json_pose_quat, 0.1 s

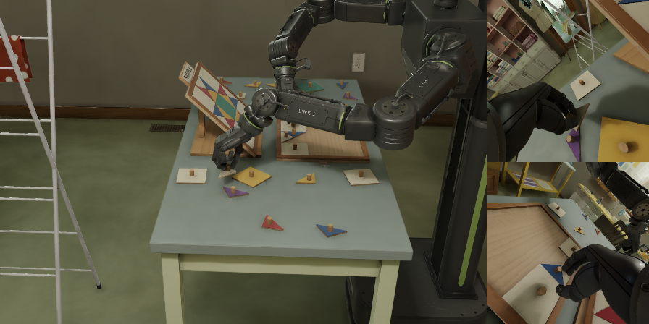R 464 31 55, 0 0 -100, -14 99 0, 24, tips 12 21 104, 20 58 105, 6 58 105, -8 34 55, -18 34 49. L 629 344 61, 1 0 -100, -99 -10 -1, 6, tips 12 -30 105, 20 -46 105, 6 -50 106, -8 -34 54, -18 -33 48. Base. Camera 540 1665 797, 3 -88 -48, -100 -4 0
{"right": {"position": [0.464, 0.031, 0.055], "rotation": [0.001, -0.068, 0.998, -0.001], "gripper": 0.024, "thumb": [0.012, 0.021, 0.104], "index": [0.020, 0.058, 0.105], "middle": [0.006, 0.058, 0.105], "ring": [-0.008, 0.034, 0.055], "little": [-0.018, 0.034, 0.049]}, "left": {"position": [0.629, 0.344, 0.061], "rotation": [0.002, -0.742, 0.671, -0.005], "gripper": 0.006, "thumb": [0.012, -0.030, 0.105], "index": [0.020, -0.046, 0.105], "middle": [0.006, -0.050, 0.106], "ring": [-0.008, -0.034, 0.054], "little": [-0.018, -0.033, 0.048]}, "base": [0.000, 0.000, 0.000]}

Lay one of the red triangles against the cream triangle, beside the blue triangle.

{"right": {"position": [0.497, -0.025, 0.057], "rotation": [0.001, 0.027, 1.000, -0.001], "ring": [-0.008, 0.033, 0.055], "little": [-0.018, 0.033, 0.050]}, "left": {"position": [0.573, 0.301, 0.062], "rotation": [0.000, -0.566, 0.824, -0.005], "gripper": 0.002, "thumb": [0.012, -0.032, 0.105], "index": [0.020, -0.045, 0.105], "middle": [0.005, -0.048, 0.105], "little": [-0.017, -0.033, 0.049]}}
